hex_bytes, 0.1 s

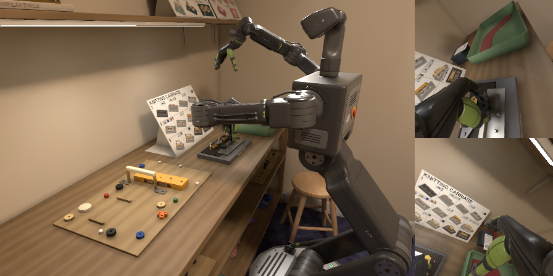R 90 189 1438, 0 100 0, -80 0 59, 96, tips 15 -12 123, 21 106 124, 4 106 125, -13 107 122, -28 104 102. L 122 522 1306, 0 100 0, 7 0 -100, 19, tips 16 -29 124, 24 -62 125, 7 -65 125, -9 -41 58, -21 -41 52. Base. Camera 574, -1 37 93, 100 1 0

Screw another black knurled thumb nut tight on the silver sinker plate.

8008008008008008000008008008008008008008008008008008008008008008007FD7FC805800800800CC880982D8087FD7E18067FE7DF80680180F80F7FD81080E800800800
